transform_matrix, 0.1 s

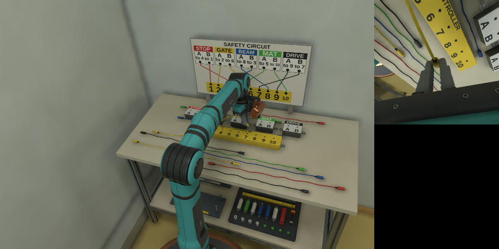R 632 -69 170, -5 -15 -99, 94 -34 0, 13. Base. Camera -440 -353 1150, 66 38 -66, 39 -91 -14
matrix: 0.341 0.939 -0.050 0.632 0.927 -0.344 -0.149 -0.069 -0.157 0.004 -0.988 0.170; gripper: 0.013
base: 0.000 0.000 0.000

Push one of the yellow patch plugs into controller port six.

matrix: 0.521 0.844 0.130 0.653 0.822 -0.537 0.191 -0.049 0.231 0.007 -0.973 0.170; gripper: 0.000
